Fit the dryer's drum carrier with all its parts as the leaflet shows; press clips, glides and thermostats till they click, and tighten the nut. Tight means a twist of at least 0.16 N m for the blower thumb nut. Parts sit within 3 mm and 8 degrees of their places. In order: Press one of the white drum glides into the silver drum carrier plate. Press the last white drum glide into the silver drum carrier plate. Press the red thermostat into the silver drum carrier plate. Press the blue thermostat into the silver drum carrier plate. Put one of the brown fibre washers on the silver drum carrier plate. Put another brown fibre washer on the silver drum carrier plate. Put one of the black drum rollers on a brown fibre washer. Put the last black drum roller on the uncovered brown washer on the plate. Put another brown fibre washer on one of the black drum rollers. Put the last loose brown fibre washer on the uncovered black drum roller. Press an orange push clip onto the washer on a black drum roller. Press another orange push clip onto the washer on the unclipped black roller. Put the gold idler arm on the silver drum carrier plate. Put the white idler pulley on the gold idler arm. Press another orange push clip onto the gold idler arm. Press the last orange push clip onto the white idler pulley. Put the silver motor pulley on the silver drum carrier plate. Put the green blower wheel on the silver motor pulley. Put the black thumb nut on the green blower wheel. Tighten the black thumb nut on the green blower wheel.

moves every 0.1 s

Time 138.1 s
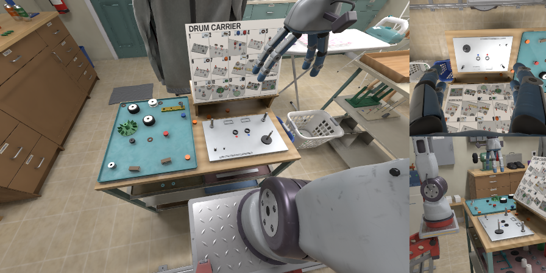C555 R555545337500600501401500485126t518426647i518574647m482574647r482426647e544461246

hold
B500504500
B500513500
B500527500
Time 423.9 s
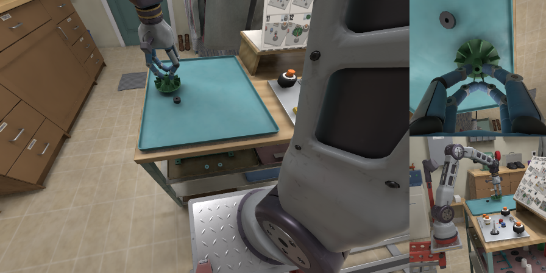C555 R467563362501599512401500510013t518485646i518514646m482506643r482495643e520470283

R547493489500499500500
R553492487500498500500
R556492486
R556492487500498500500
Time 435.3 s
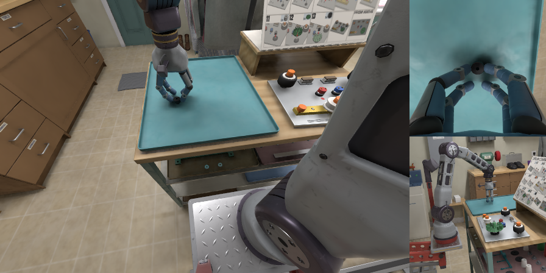C555 R475572342500600500400500505021t518482646i518518646m482512645r482488644e526467276

Rt500522489i500467483m500472484r500528485
Ri500469484m500480489r500519489
Rt500522490i500468484m500482490r500518491
Rt500516494i500476490m500489496r500510496
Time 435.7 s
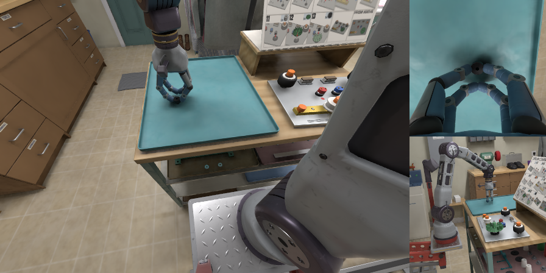C555 R475572342500600500400500505018t519483646i518517646m482505641r482495641e526467276

R500498500t500512496i500482493m500495498r500505498
R500492500i500481493m500494498r500506498
R502486500t500513495m500493496r500507497
R514486500500499500500t500514495i500480492m500492496
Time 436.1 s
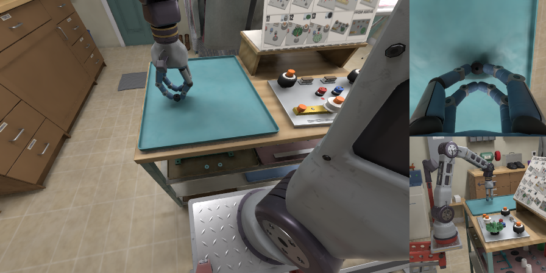C555 R476569342500600500400500504019t519482646i518517646m482506642r482494642e527467274

R529490500500498500500
R544493499500496500500t500515494r500508496
R553493499500495500500
R557492500500495500500
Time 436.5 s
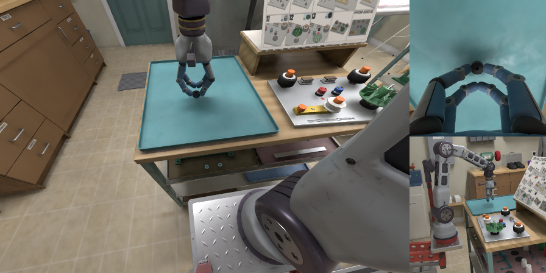C555 R495565342500600500400500499019t519482646i518517646m482506642r482494642e535465268

R558492500500495500500t500516493i500477490m500490495r500510495
R558492499500495499500t500518493i500475489m500487494r500512494
R559492499500495499500t500519491i500472487m500485492r500514492
R558492500500495499500
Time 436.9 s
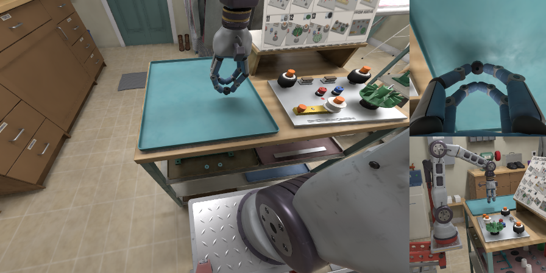C555 R518562342499600500400499492018t519483646i518517646m482505642r482494642e541464259

R558492500500495499500t499519492i500473487r500514493
R558492500500495499500
R559491499500495499500
R559492499500495499500
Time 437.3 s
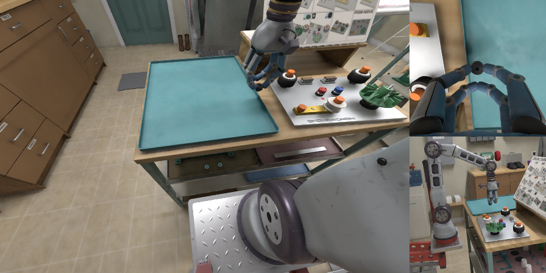C555 R539559342499600500401499486018t518483646i518517646m482505642r482494642e543463254

R559492500500495499500
R558492501500495499500
R558491500500495499500t500518492i500474488m500487493r500513493
R559492500500495499500
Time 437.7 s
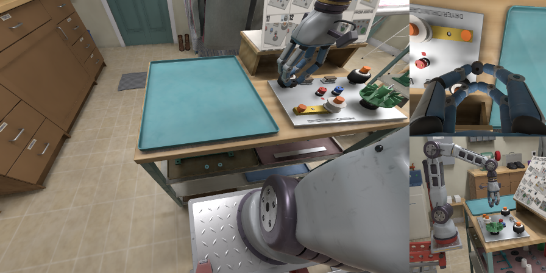C555 R565555341499600500402499478018t518483646i518517646m482505642r482494642e543463254

R559492500500495499500
R559493500499495499500
R559492500499495499500
R559492501500495499500
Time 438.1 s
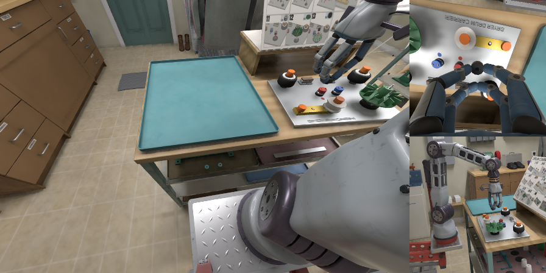C555 R589552341499600500404499471018t518483646i518517646m482505642r482494642e546464260

R559492500500495499500
R559492500500495499500
R559493500500495499500
R556492500500495499500
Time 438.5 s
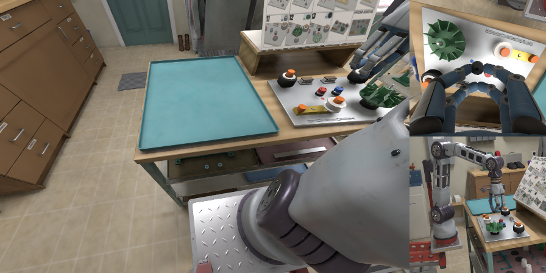C555 R613549341499600500407499464018t518483646i518517646m482505642r482494642e554465268

R552493500500496499500
R542495500500497499500
R530497500500497499500
R516498500
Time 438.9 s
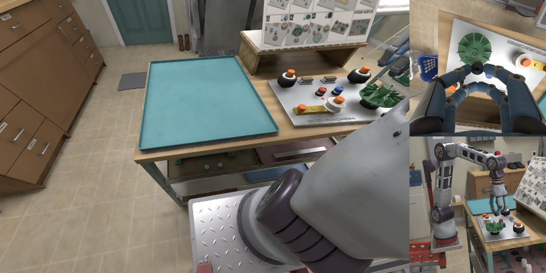C555 R628547341500600500408500460018t518483646i518517646m482505642r482494642e563467274

hold
hold
hold
R502504494
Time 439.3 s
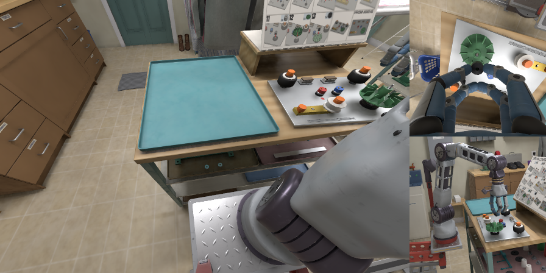C555 R629547341500600500408500460018t518483646i518517646m482505642r482494642e564468275

R505509490
R505510490
R503509495
R501508497
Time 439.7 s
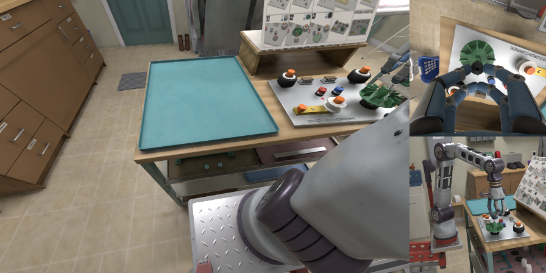C555 R631551337500600500408500460018t518483646i518517646m482505642r482494642e564468274

R500508499
hold
hold
hold
R500501500
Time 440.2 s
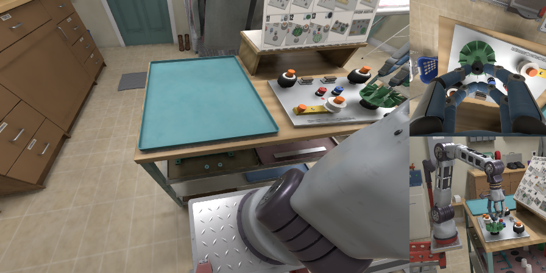C555 R631552337500600500408500460018t518483646i518517646m482505642r482494642e565468274

R500503500
hold
R500501500500502500500
R502499501500511500500
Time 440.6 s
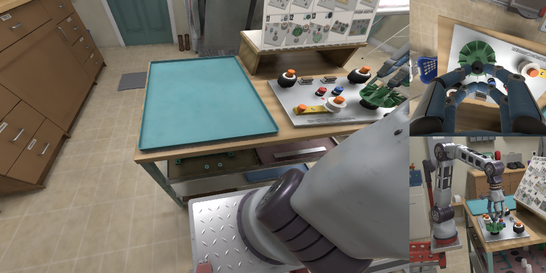C555 R631553337500600500408500461018t518483646i518517646m482505642r482494642e565468274

R504499501500523500500
R506499501500541500500
R508499500500555500500
R509499499499562500500
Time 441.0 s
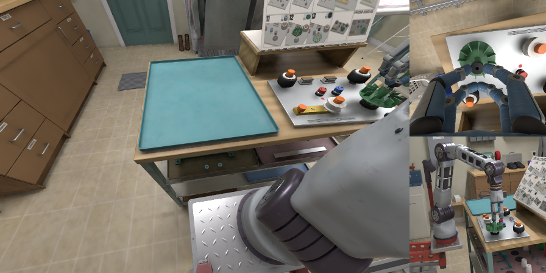C555 R633553338500600500401500511018t518483646i518517646m482505642r482494642e566468275

R509499497499563500500
R507499495500563499500
R506499493500564499500
R504499492500564500500
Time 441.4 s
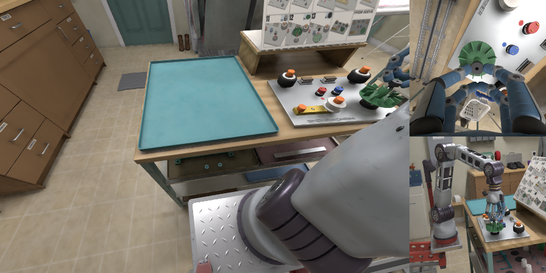C555 R636553336501600500446500584018t518482646i518516646m482505642r482494642e567469275

R502499491500564500500
R500499491500564500500
R498499491500564500500t501519492i499474488
R495499492500564500500i499474488
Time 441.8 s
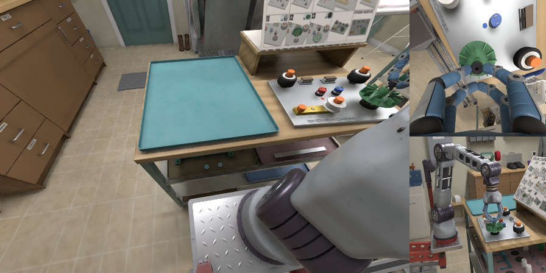C555 R637553332500600500531500595018t518482646i518516646m482505642r482494642e567468273

R493499493500563500500i499474488
R492499494500563500500i499475488
R491499496500564500500t500518492i499475488
R489500499500564500500i499475489r500513494
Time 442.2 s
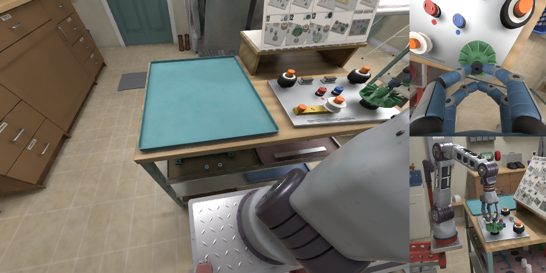C555 R634553329500600500593500536018t518482646i518516646m482505642r482494642e564467271

R489500501500564499500i498476489m500488494r500512494
R489499503500564499500i498475489
R490499505500563500500i498475489
R492500507500563500500t501517493i498475488
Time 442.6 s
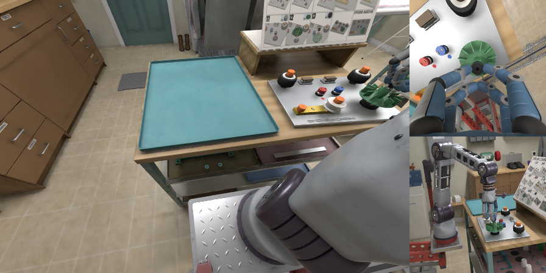C555 R631553329500600499591499459018t518483646i518517647m482505642r482494642e562466270

R493500508500563499500i498475488
R495500510500564499500t501516493i498475488
R497500511501563499500i498476489m500489495r500511495
R499500511501560499500t500515494i498476489
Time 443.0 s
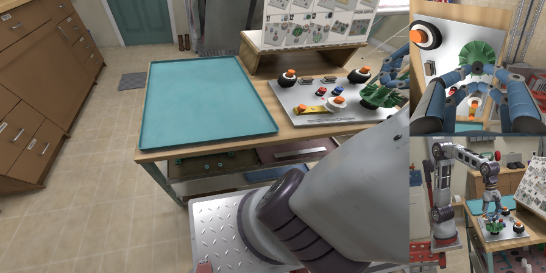C555 R628553332500600500515499401018t518483646i518517647m482505642r482494642e562466271

R501500510500556499500i498476489
R502500508500547500500i498476489m500490494r500510495
R502499506500535500500t500514494i498477490m500490495
R501499503500519500500i498478490m500491495r500509495
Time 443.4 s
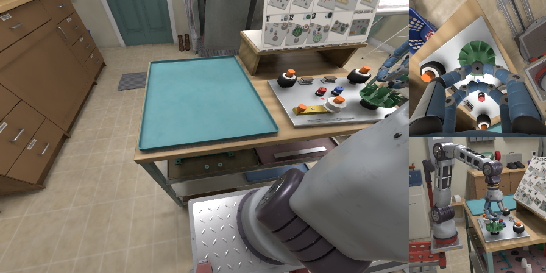C555 R628553335500600500451500413018t518483646i518517647m482505642r482494642e563467272

R501500502500507500500i498478490r500509496
Rt500514495i498478490m500491496
Ri498477490
Ri498477490
Rt500507498i499488496m500495498r500505498
R500499501t500500499i500499500m500499500r500501500
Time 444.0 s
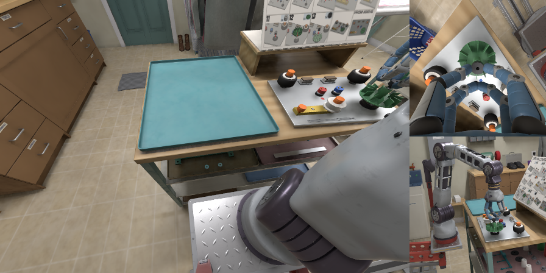C555 R629553336500600500445500416019t518483646i518518647m482506643r482494642e563467273

Rt500499500i500501500m500501500r500499500
hold
R500500500500497500500t500499499i500500499m500501499r500499499
R499500499500493500500t500499500r500499500
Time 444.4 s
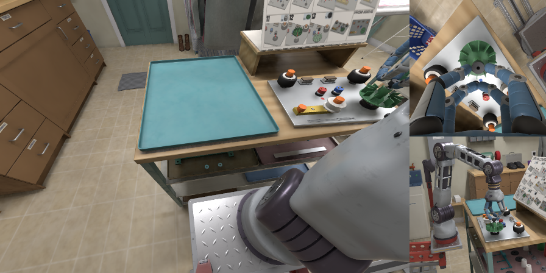C555 R629553336500600500448500415023t518482646i518521647m482507643r482492642e563467273

R499500497500483500500t500495500i500503499m500505500r500495500
R498500495500468500500t500494501i500505500m500513503r500488503
R498500493500454500500i500505500m500514503r500487503
R499499491501444500500i500502500m500511503r500489503
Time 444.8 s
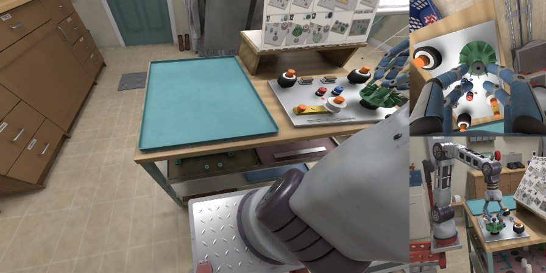C555 R628553334500600500494500400033t518476647i518525647m482519645r482481645e562467271

R501499490501439501500m500507502
R503500491500437501500r500496501
R505501492500436500500
R507500493500436500500
